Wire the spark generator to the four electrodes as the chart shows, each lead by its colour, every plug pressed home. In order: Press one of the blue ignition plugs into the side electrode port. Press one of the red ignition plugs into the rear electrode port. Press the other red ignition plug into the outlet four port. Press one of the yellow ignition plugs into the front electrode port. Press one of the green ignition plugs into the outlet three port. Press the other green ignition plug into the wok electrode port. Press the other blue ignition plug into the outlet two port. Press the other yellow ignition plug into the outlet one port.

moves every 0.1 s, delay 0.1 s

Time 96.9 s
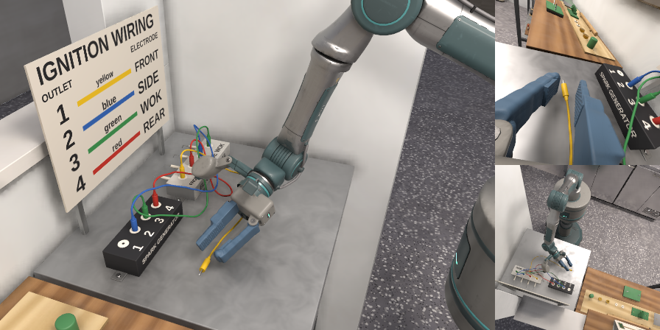C534 R480651401435542437426485566031e559538430

hold
hold
R500501497500502500491
R499504493500503500490
R499505491
R499504494500502500500
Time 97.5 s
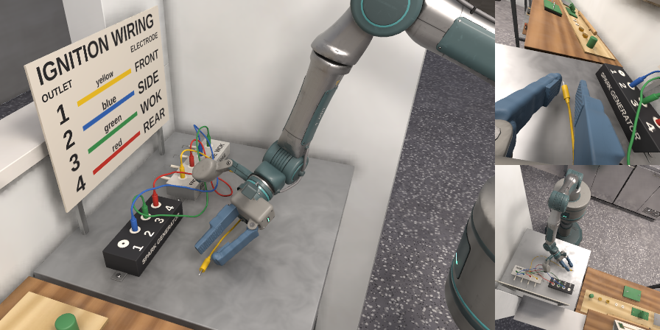C534 R479652399433542438428485568021e558538428

R499504497
R499506497
R499506497
R499505497
R499503498
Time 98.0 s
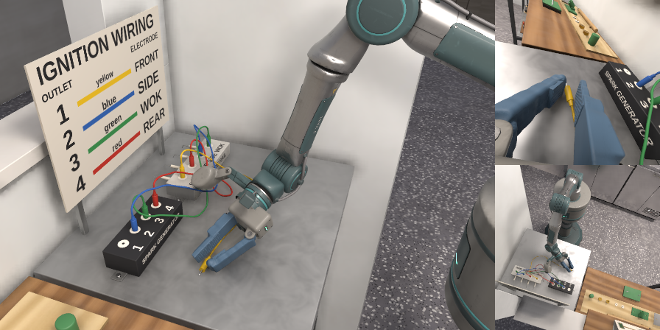C534 R478656397433542439429485569021e556540426

R500503499
hold
R500503499501500500480
hold
hold
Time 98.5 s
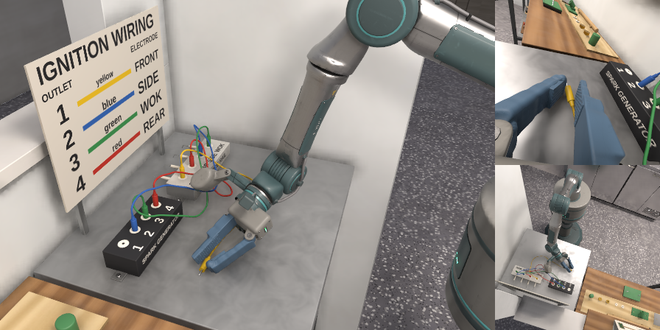C534 R478656396433542439428486568018e556541426

hold
hold
hold
R499494501502498499500
R498486500505494497500
R496480499510487495500
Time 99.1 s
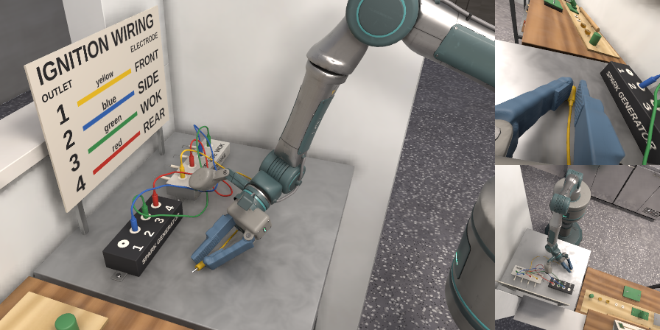C534 R477656396434544438427485567010e556541426

R495479498515482493500
R493480500518480493500
R492481501518480493500
R491481501519481495500
R490482501519481496500
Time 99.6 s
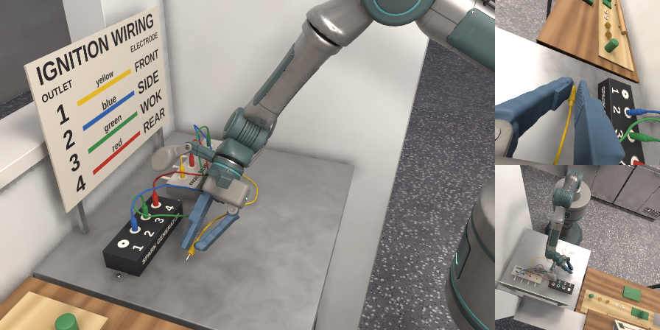C534 R473646396461566436409481536010e559532422

R489481501519480497500
R488483502520480497500
R487483502520481498500
R486484502520481500500
R485483503520481502500
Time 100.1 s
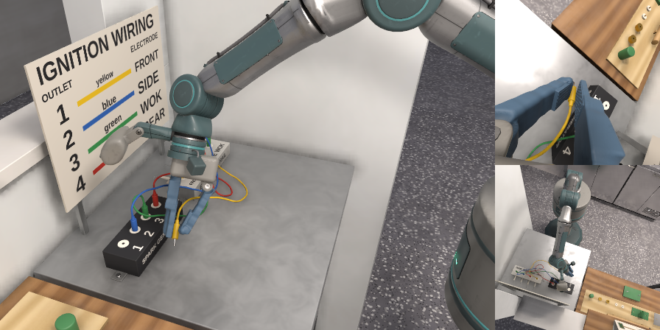C534 R466638396484587453402479496010e558531414

R484484503520481503500
R482485502520481503500
R480487501519481504500
R478488502519481506500
R478491502519481508500
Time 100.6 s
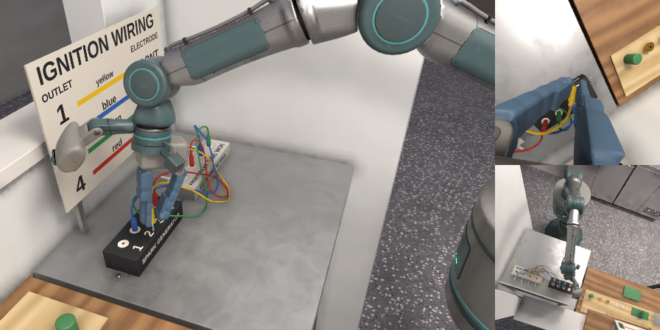C534 R456631397490598480412482457010e554537405

R477496501518482509500
R477503501518482510500
R481512502517482512500
R486517502516482513500
R492518501514484512500
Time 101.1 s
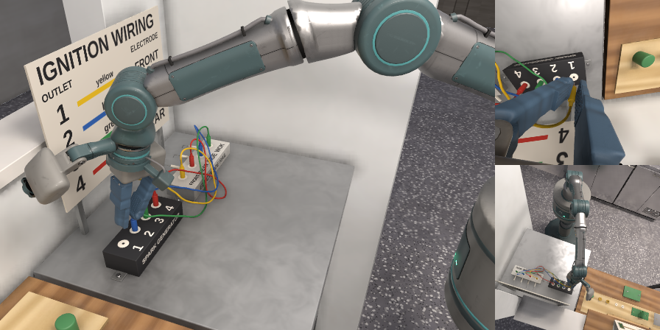C534 R445633397476597505433488426009e551541397

R496515501511487510500
R499512500507491507500
R501509500503495504500
R502504500501498502500
hold
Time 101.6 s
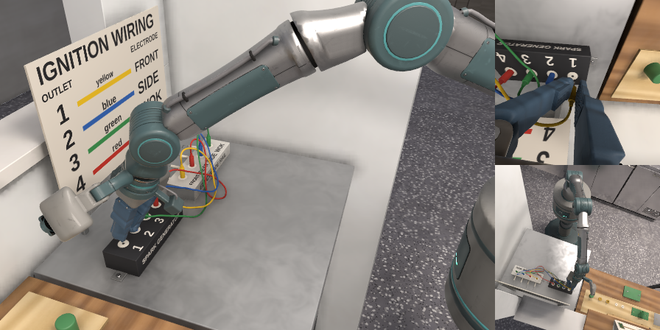C534 R443640397462592513449491415009e553538394

hold
hold
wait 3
R502498502
hold
hold
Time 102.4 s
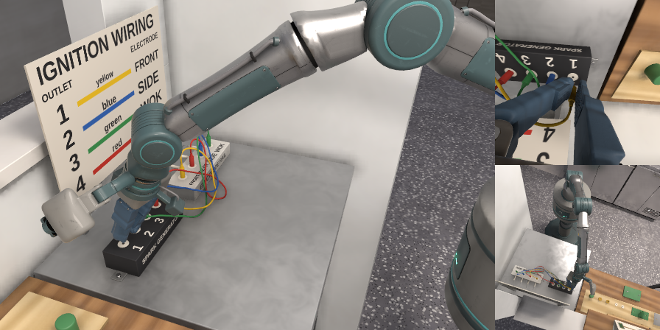C534 R443640398462591513449491415009e553538394

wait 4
R502502501501497500500
R502506501502495501500
R502508501502496501500
R502506501
R502504500501499500500
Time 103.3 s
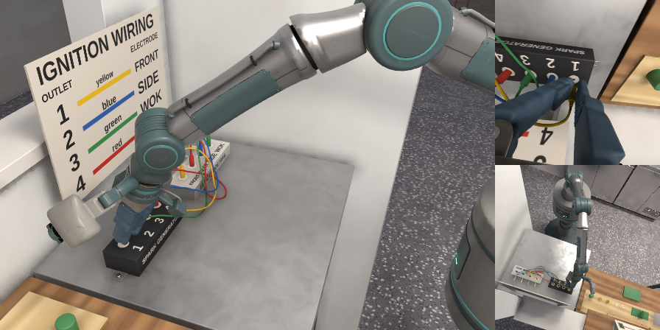C534 R443643398461591513453492412009e553538394

R502503501
R501503500
R501503500
hold
hold
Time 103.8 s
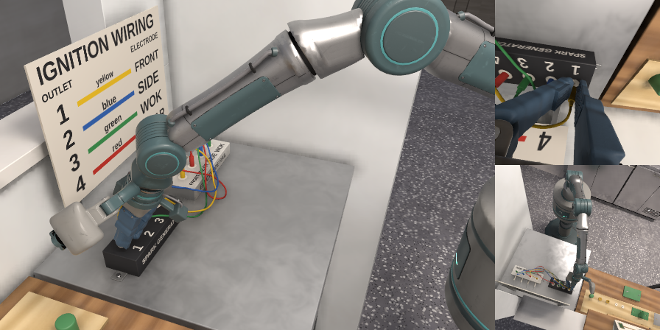C534 R443645398461591514454493412009e552540394

hold
hold
R503503501496500493500
R504506501492500486500
R504509500490499482500
R505509499490498483500
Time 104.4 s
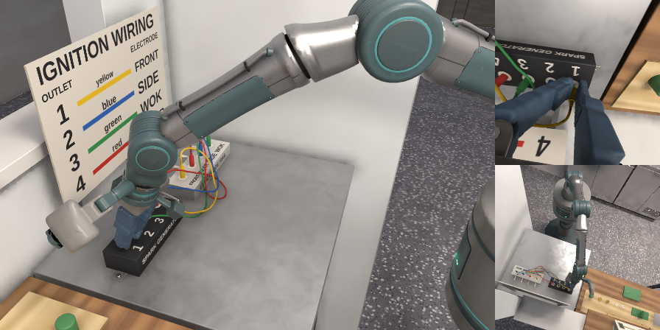C534 R443646398469594510453494412009e550544395

R505512500492499487500
R505515500495499491500
R504516501
R503513502
R497502503
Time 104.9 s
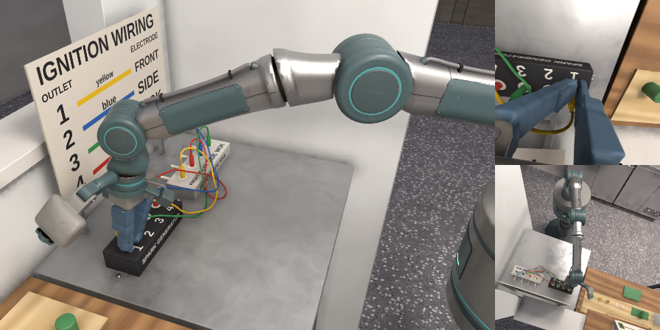C534 R445648397487599500453493412000e546561398

R497497503
R497496503
hold
hold
R502498500500500500500
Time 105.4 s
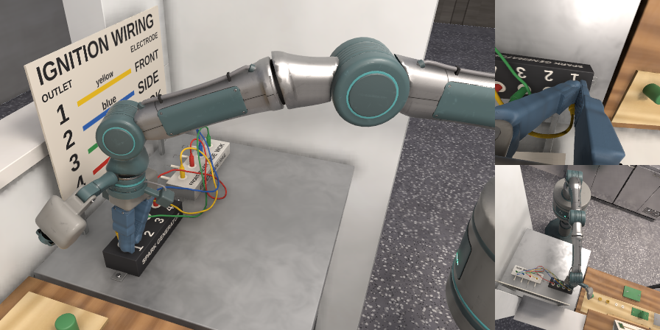C534 R445648397488599499453493412000e545561399

hold
hold
hold
hold
R502498500
hold
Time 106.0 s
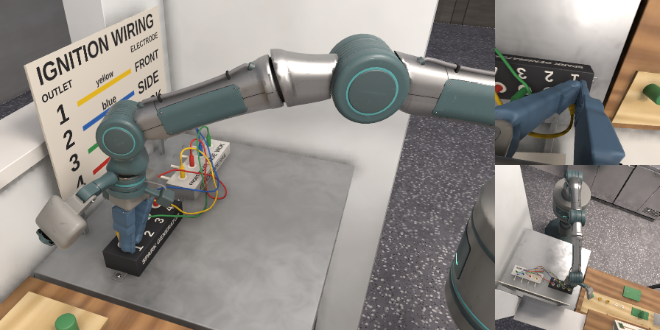C534 R446648397488599499453494412000e546560398

hold
hold
hold
R502498500
hold
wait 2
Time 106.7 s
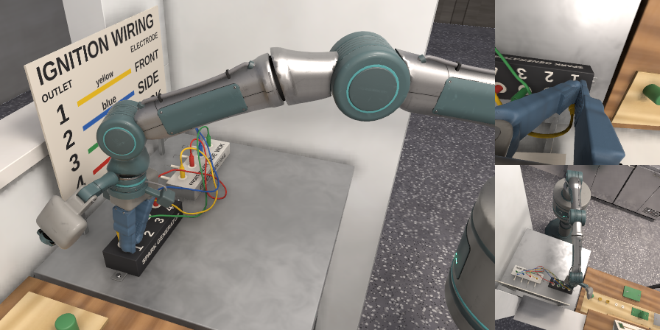C534 R446648397488599499453494412000e546559398

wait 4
R502498500500500500518
R501498500
R500498500
hold
hold
hold
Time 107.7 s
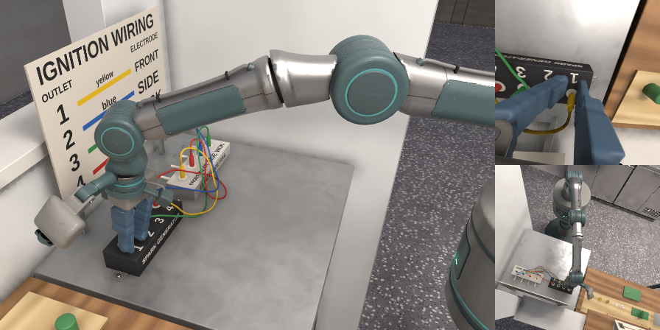C534 R445648397488599499453494412018e546560398

R502498500
R501497499
R501496499501500502500
R500494499503499506500
R501493500505499509500
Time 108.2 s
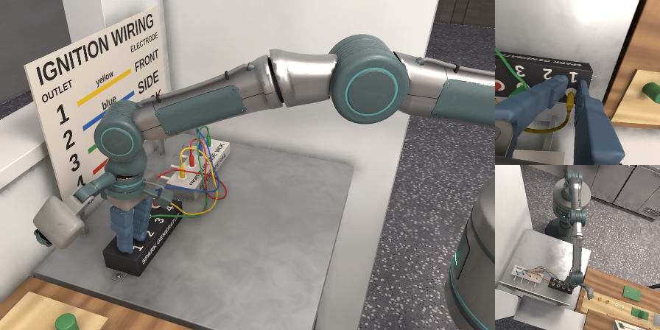C534 R445648397487599500453494412018e546560398

R502494500504499507500
R502497501
hold
hold
hold
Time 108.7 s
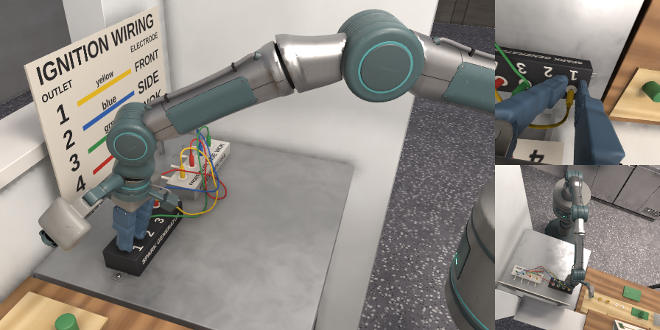C534 R445647397479598504455494411018e548551396

hold
hold
R499496501503499505500
R497495502506498511500
R497493502508498514500
R498493502507498512497
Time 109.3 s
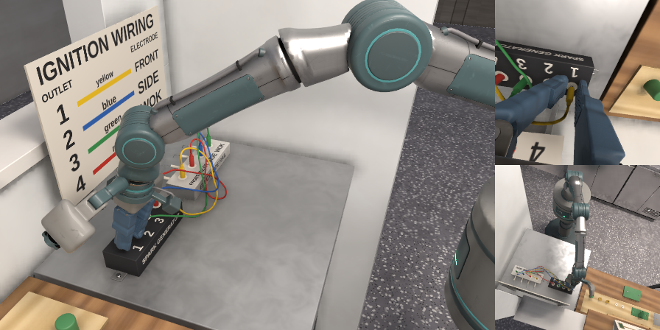C534 R443646397470595509457495410018e549546396

R499494502504498507500
R500497502502499503500
hold
hold
hold
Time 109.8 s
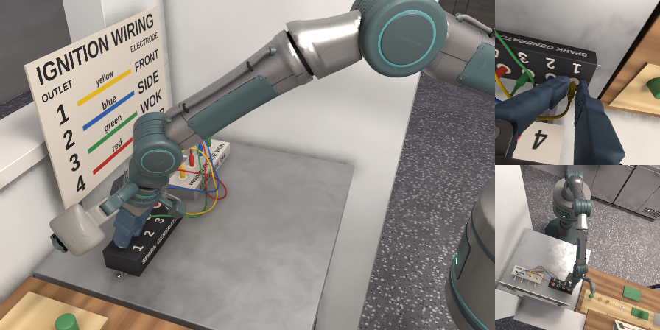C534 R443645398462592513459496409015e552540394

R502498501500500500485
R502498501
hold
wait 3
R502501501
R503504501
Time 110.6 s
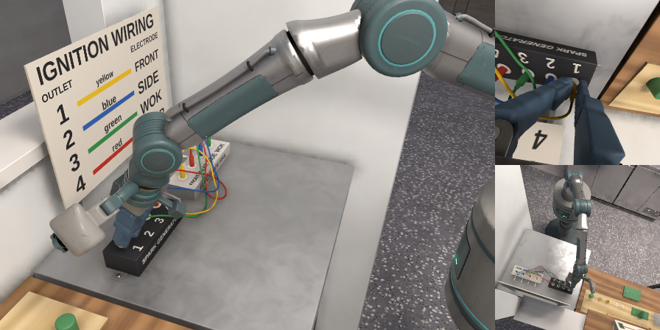C534 R443645398462592513459496409010e552540394

R503508501
R503511500
R503513500
R504515500
R504515500
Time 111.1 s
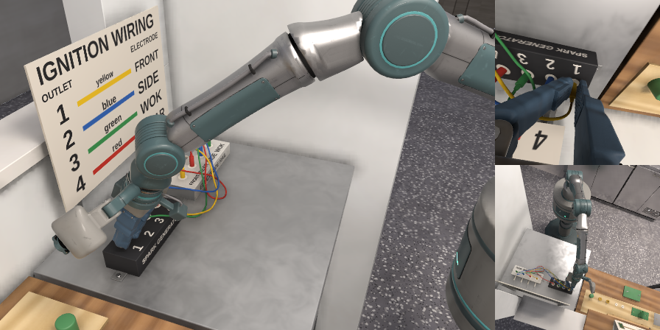C534 R443645398460591514459496409010e551541394

R503511500
R503504500
R502500500
R502499500
hold
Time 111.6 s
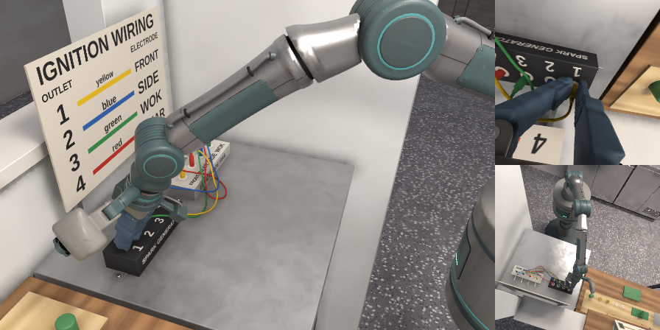C534 R443647398462591513459496409010e551541394

hold
R502498499500500500510
R502498499500500500506
hold
hold
hold
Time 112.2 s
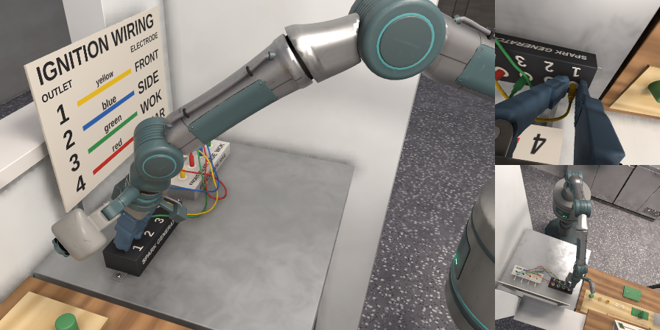C534 R443647398462591513459496409016e551541394

hold
hold
R501499500
hold
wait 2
R507487498
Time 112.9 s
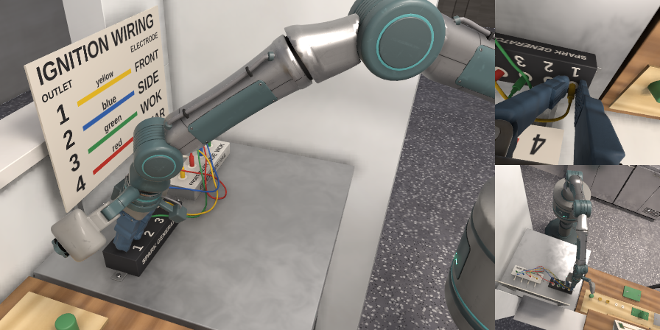C534 R443647398462592513459496409016e551541394

R514475495
R522461491
R528456489
R533454487
R538458487500500500524
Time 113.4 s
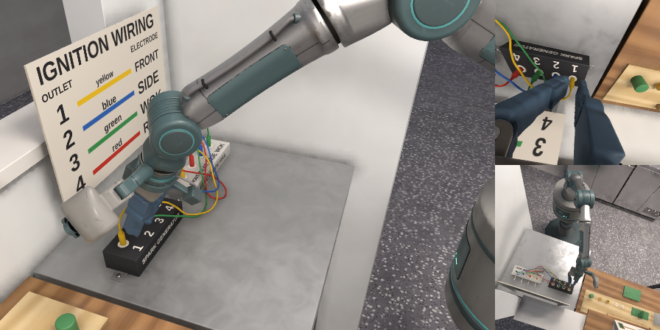C534 R450634395461591513459496409016e558528392

R544465486
R548471486
R551478484
R553482484
R554486483
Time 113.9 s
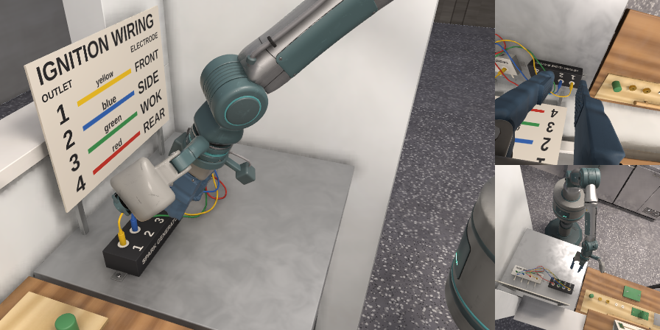C534 R472618388461591513459495409040e576506389

R554487483
R548490485
R539492488
R527495491
R517497494
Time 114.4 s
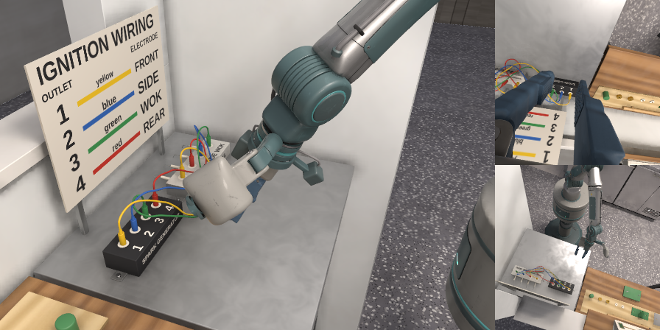C534 R496612380461591513459495409040e593493387

R508498498
hold
hold
R502499500
hold
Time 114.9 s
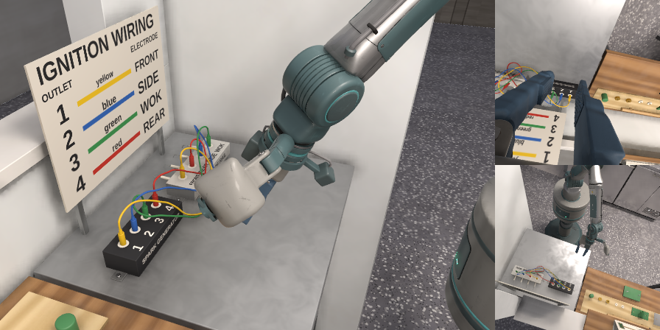C534 R500612379461591513459496409040e596492386

hold
hold
hold
hold
hold
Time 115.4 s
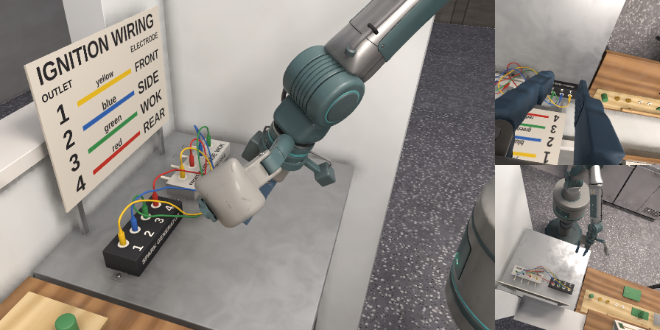C534 R500612379462591513459496409040e596492386

hold
hold
hold
hold
hold
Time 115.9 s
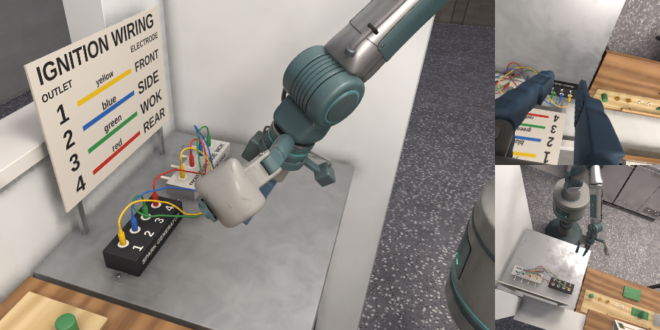C534 R500612379462591513459496409040e596492386

done
